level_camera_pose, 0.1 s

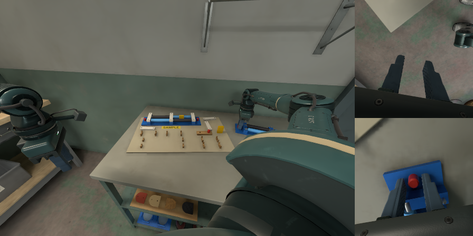R 391 458 586, 1 100 0, 36 0 93, 26. L -338 316 223, -1 100 0, 52 0 -86, 30. Base. Head -40 34. Camera 1286, 0 56 83, 100 0 0
R598615396501600500536500593026 L415579306499600500552500414030 B500500500 E500500

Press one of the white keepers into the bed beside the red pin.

R598613396
